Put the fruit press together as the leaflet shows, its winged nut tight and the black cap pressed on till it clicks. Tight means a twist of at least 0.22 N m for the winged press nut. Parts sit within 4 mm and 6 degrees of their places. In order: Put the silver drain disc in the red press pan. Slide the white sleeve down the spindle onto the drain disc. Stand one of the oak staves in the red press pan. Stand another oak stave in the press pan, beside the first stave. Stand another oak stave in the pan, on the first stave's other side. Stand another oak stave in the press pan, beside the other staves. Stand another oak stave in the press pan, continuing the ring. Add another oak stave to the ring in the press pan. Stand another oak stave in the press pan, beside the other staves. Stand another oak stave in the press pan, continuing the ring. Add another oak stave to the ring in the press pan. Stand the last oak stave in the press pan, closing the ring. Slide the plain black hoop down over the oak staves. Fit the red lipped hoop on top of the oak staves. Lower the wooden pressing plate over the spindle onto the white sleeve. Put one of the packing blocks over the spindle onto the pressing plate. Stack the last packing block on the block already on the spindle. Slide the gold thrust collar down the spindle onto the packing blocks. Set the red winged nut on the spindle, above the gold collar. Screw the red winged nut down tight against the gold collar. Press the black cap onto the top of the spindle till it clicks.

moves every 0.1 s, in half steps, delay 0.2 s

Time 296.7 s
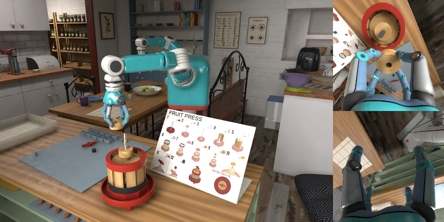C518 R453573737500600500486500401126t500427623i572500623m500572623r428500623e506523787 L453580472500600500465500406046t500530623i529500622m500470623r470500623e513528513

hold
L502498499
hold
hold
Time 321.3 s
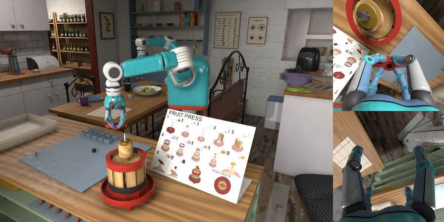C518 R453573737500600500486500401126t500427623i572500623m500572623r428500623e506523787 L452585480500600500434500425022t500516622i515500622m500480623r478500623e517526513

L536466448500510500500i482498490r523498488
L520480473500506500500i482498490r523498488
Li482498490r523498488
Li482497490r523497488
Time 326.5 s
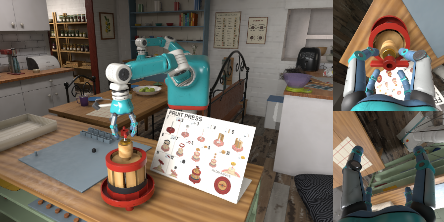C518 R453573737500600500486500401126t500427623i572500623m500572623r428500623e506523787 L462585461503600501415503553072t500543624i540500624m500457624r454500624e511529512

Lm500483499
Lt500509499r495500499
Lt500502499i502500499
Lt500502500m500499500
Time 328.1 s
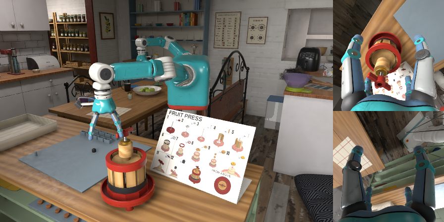C518 R453573737500600500486500401126t500427623i572500623m500572623r428500623e506523787 L445585464500600500415500553126t500573623i573500623m500425622r428500623e498536513

L500498558
L525498553m500504501
L544498542m500503501
L557498520
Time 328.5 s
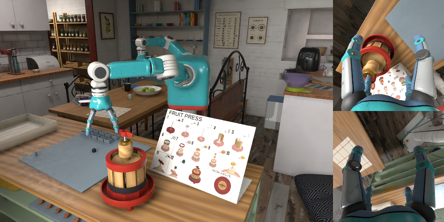C518 R453573737500600500486500401126t500427623i572500623m500572623r428500623e506523787 L440586476500600499416501554126t500573623i573500623m500427623r428500623e501534513

L561498499e556482499
L555500474m500499500
L542500456m500497499
L522500444m500496499
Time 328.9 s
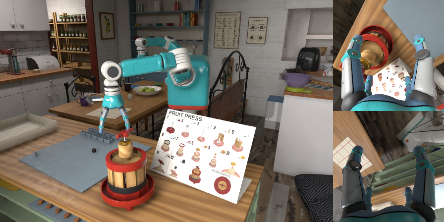C518 R453573737500600500486500401126t500427623i572500623m500572623r428500623e506523787 L451586479500600499416500554126t500573623i573500623m500431624r428500623e514527513

L498500441m500495498
L475502447m500495498
L458502459m500496498
L445500480m500497499
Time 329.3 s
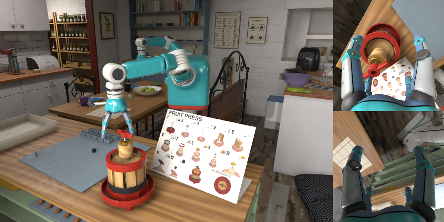C518 R453573737500600500486500401126t500427623i572500623m500572623r428500623e506523787 L454586467500600500415500553126t500573623i573500623m500429624r428500623e513529512

L441500504
L448500529
L462500545m500503502
L484498556m500505502
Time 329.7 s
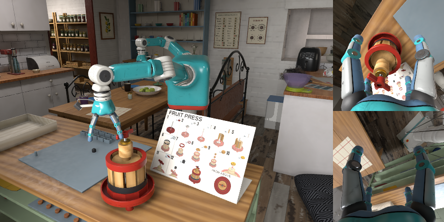C518 R453573737500600500486500401126t500427623i572500623m500572623r428500623e506523787 L443587465500600500415500553126t500573623i573500623m500423621r428500623e497535513

L506498558m500506503
L529500552m500506503
L547500538m500505502
L558498516
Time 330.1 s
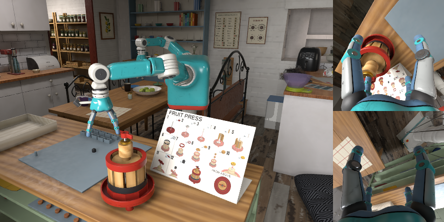C518 R453573737500600500486500401126t500427623i572500623m500572623r428500623e506523787 L440587476500600499416501554126t500573623i573500623m500426623r428500623e502533513

L562498493
L552498469m500499499
L538498453m500497499
L516500442m500495498
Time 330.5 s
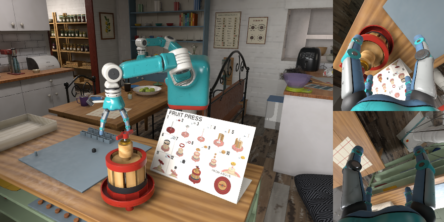C518 R453573737500600500486500401126t500427623i572500623m500572623r428500623e506523787 L451587479500600499416500554126t500573623i573500623m500432625r428500623e515528512

L494502440m500494497
L471502450m500494497
L454500464m500495498
L444500486
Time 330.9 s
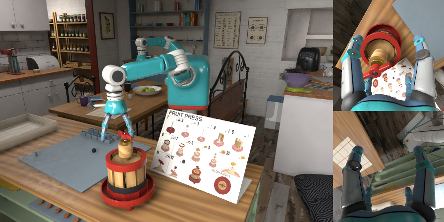C518 R453573737500600500486500401126t500427623i572500623m500572623r428500623e506523787 L455588468500600500415500553126t500573623i573500623m500430624r428500623e512529512

L441500510
L451500532
L465500548m500503501
L489500555m500504502
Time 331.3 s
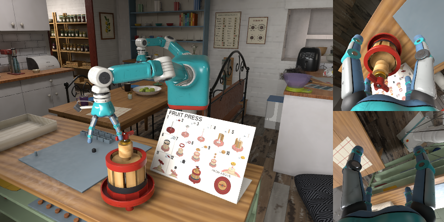C518 R453573737500600500486500401126t500427623i572500623m500572623r428500623e506523787 L444588464500600500415500553126t500573623i573500623m500423621r428500623e497536513

L512498560m500505502
L534498549m500505502
L551498533m500505502
L559498511
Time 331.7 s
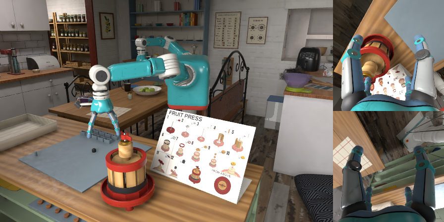C518 R453573737500600500486500401126t500427623i572500623m500572623r428500623e506523787 L441589477500600499416501554126t500573623i573500623m500426622r428500623e503533513

L560498488e550488500
L549500466m500499500
L535500450m500497499
L513500441m500496499
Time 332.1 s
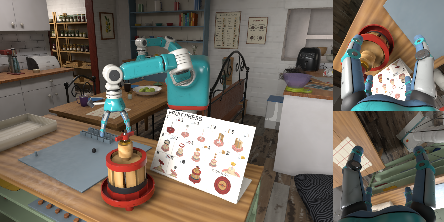C518 R453573737500600500486500401126t500427623i572500623m500572623r428500623e506523787 L451589479500600499415501553126t500573623i573500623m500431624r428500623e515528512

L490500441m500495498
L468502453m500495498
L451502469m500496498
L442500492
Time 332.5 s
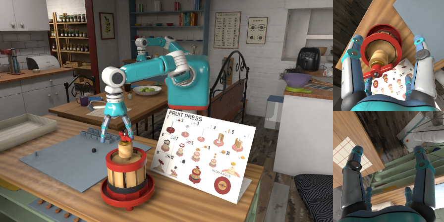C518 R453573737500600500486500401126t500427623i572500623m500572623r428500623e506523787 L454589466500600500415500553126t500573623i573500623m500429624r428500623e511530512

L442500515m500499500
L453500534m500501501
L471500550m500503502
L494498557m500505502
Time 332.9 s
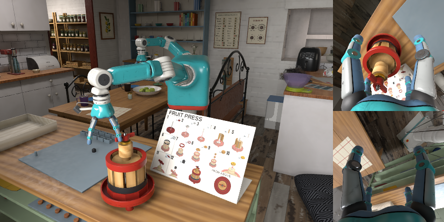C518 R453573737500600500486500401126t500427623i572500623m500572623r428500623e506523787 L442590466500600500415500553126t500573623i573500623m500422621r428500623e497536513

L515498558m500506503
L537498546m500506502
L554500530m500505502
L561500505
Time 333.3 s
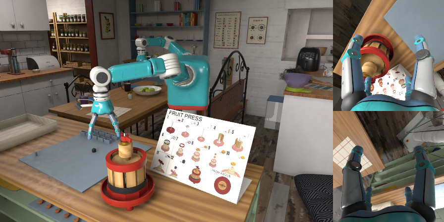C518 R453573737500600500486500401126t500427623i572500623m500572623r428500623e506523787 L440590476500600499416501554126t500573623i573500623m500425622r428500623e503533512

L559498483
L543498479m500498499
L520498487
Lm500495498
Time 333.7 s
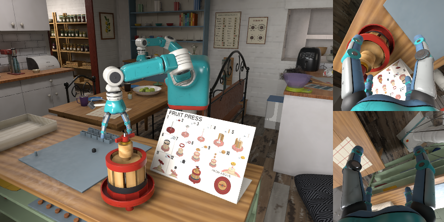C518 R453573737500600500486500401126t500427623i572500623m500572623r428500623e506523787 L453591478500600499415500553126t500573623i573500623m500432625r428500623e515528512

Lm500495498
Lm500494498
L504498495m500494497
L507498490m500494497
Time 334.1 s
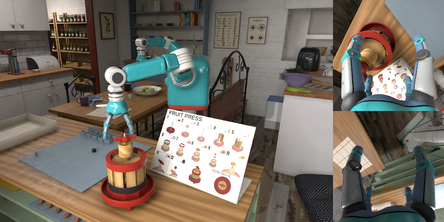C518 R453573737500600500486500401126t500427623i572500623m500572623r428500623e506523787 L454591477500600500415500553126t500573623i573500623m500431624r428500623e517528512

L510498486
L509498484m500495498
L507498483
L505498483
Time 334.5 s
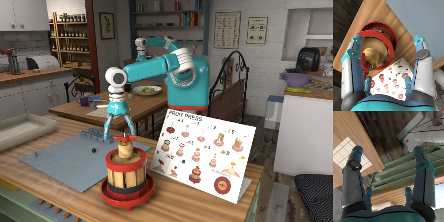C518 R453573737500600500486500401126t500427623i572500623m500572623r428500623e506523787 L455591475500600500415500553126t500573623i573500623m500427623r428500623e517528512

L503498482
L501498484
L500498485m500497499
hold
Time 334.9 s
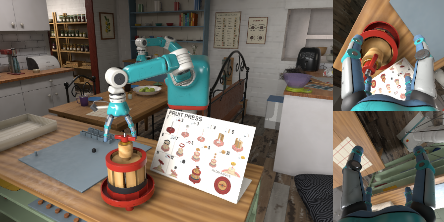C518 R453573737500600500486500401126t500427623i572500623m500572623r428500623e506523787 L456591471500600500415500553126t500573623i573500623m500427623r428500623e515528512

hold
hold
L500500492
L499500487m500495498
hold
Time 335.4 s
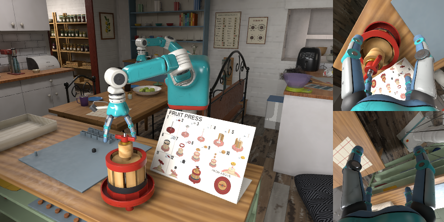C518 R453573737500600500486500401126t500427623i572500623m500572623r428500623e506523787 L456591471500600500415500552126t500573623i573500623m500428624r428500623e514529512

hold
hold
L499490504m500494497
L501478513t500496500i495500500m500500498r504500500
L499452516t500488500i488500500m500511500r512500500
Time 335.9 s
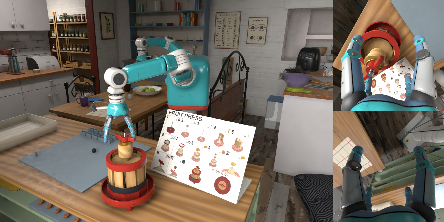C518 R453573737500600500486500401126t500427623i572500623m500572623r428500623e506523787 L456590470501600500414500551126t500573623i573500623m500429624r428500623e514529512

L495438519500500500500i488500500m500513501r512500500
L476474539500494500500t500490499i489500499m500513500r511500499
L459522563500486500500t500494500i489500500m500511500r511500500
L451550578502482501500t500494500i488500500m500511500r512500500
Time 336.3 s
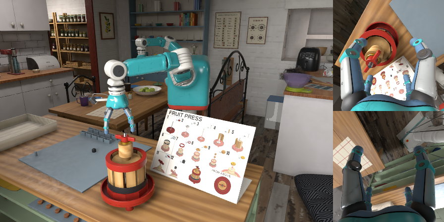C518 R453573737500600500486500401126t500427623i572500623m500572623r428500623e506523787 L455582473500600499415500552113t500563624i562500623m500436623r438500624e516527513

L450554579502482501500t500495500i487500500m500512500r512500500
L453554578500482500500t500494500i488500500m500512500r512500500
L451554578499482502500t500493500i488500500m500512500r512500500
L451552576501482502500t500492500i488500500m500512500r512500500
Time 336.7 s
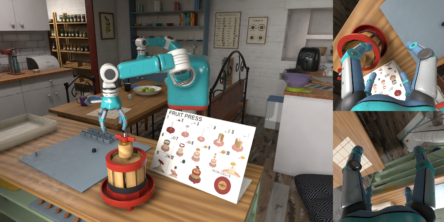C518 R453573737500600500486500401126t500427623i572500623m500572623r428500623e506523787 L447589486500600500410500544095t500556624i551500623m500447623r449500623e513528512

L453552578502482501500t500491500i488500500m500512500r512500500
L453554578500482500500t500491500i488500500m500512500r512500500
L453554576500482500500t500489500i488500500m500512500r512500500
L451554576501482502500t500488500i495500500m500511500r505500500e443522511
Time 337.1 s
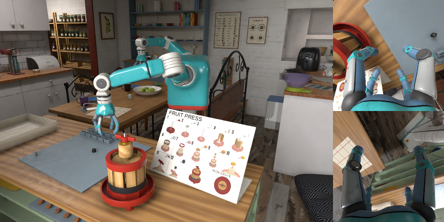C518 R453573737500600500486500401126t500427623i572500623m500572623r428500623e506523787 L435602504500600500404500529070t500546623i535500623m500463623r464500623e505532512

L451552578501482502500t500487500i495500500m500506500r506500500
L453550578500482500500t500487500i496500500m500505500r504500500
L455554577500480500500t500496499i492500498m500507498r508500498
L453554576499480502500t500488495i479500491m500521491r521500491
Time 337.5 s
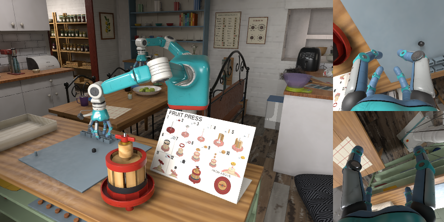C518 R453573737500600500486500401126t500427623i572500623m500572623r428500623e506523787 L425613519500600500402500518046t500534624i526500623m500474623r473500623e492538514

L453554576502482501500t500495498i495500498m500505498r505500498
L453554576502482501500t500489496i490500495m500510495r510500495
L457554571500484500500t500504502i508500504m500492504r492500504
L471554550499488502500t500504503i510500504m500490504r490500504
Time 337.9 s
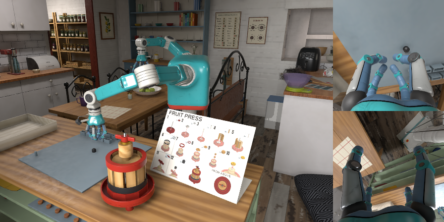C518 R453573737500600500486500401126t500427623i572500623m500572623r428500623e506523787 L414625535500600500400500504021t500522621i514500619m500487619r486500619e478546520

L485550525499494502500
L495532509r494500502
hold
hold
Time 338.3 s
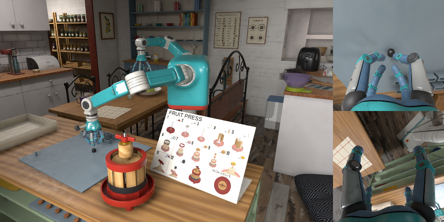C518 R453573737500600500486500401126t500427623i572500623m500572623r428500623e506523787 L406638548500600500400500493029t500523623i520500622m500480622r480500622e468554527

hold
L502496499
hold
hold
hold
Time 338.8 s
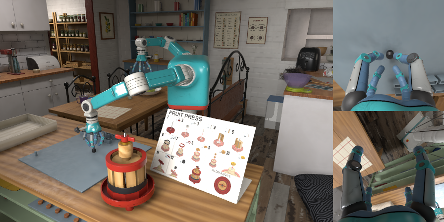C518 R453573737500600500486500401126t500427623i572500623m500572623r428500623e506523787 L406640549500600500400500493032t500523624i523500623m500478623r478500623e467555527

hold
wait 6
L496514499500498500500
L492530500501494498500
L496534501
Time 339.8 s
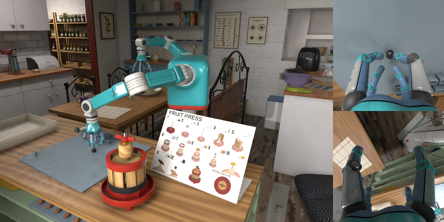C518 R453573737500600500486500401126t500427623i572500623m500572623r428500623e506523787 L406640549500600500400500493032t500523624i523500623m500478623r478500623e468555527

L498526499
L502514499
L502502499
hold
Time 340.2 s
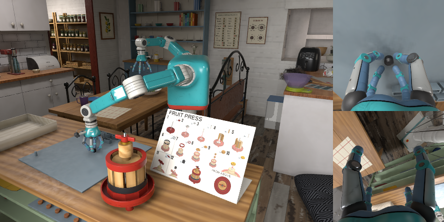C518 R453573737500600500486500401126t500427623i572500623m500572623r428500623e506523787 L404646549501600500400501491032t500523624i523500623m500478623r477500623e465559529

Lt500495500i496500500m500504500r504500500
Lt500494500m500505500r505500500
Lt500494500i495500500r505500500
Lt500494500i495500500m500505500r505500500
